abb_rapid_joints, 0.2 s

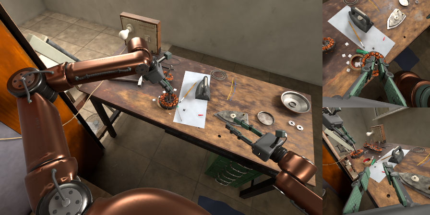R joints 50 76 -63 123 43 1 28, 637 -106 185, 48 84 -26, 87 -50 0, 43. L joints 82 78 -62 112 100 -65 -2, 669 227 229, 27 -38 -88, -81 -58 1, 13. Torso joints 278. Camera 161 31 846, 52 25 -82, 42 -91 0
T_ROB_R: MoveAbsJ [50.4,75.8,-63.3,122.7,43.1,0.5,27.8], vmax, fine, tool0;
T_ROB_R: g_MoveTo 42.6;
T_ROB_L: MoveAbsJ [82.4,78.0,-62.0,111.8,99.8,-64.7,-1.6], vmax, fine, tool0;
T_ROB_L: g_MoveTo 13.3;
Set_torso [277.9];

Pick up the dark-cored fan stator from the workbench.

T_ROB_R: MoveAbsJ [50.4,75.9,-63.3,122.7,43.0,0.6,27.8], vmax, fine, tool0;
T_ROB_L: MoveAbsJ [85.5,70.5,-61.9,110.0,100.3,-66.6,-3.8], vmax, fine, tool0;
T_ROB_L: g_MoveTo 0.2;
